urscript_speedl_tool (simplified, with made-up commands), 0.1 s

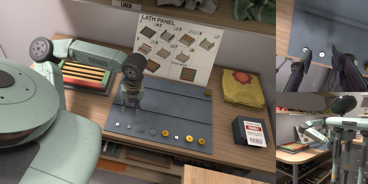R 31 773 540, -1 100 0, 100 1 7, 39. Base. Camera 1682, 6 77 63, 100 -8 0

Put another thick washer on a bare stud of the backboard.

speedl(in_tool([-0.144, 0.118, 0.021, -0.02, 0.01, 0.07]), a=5)
rq_move(173)
set_base([0.000, 0.000, 0.00])
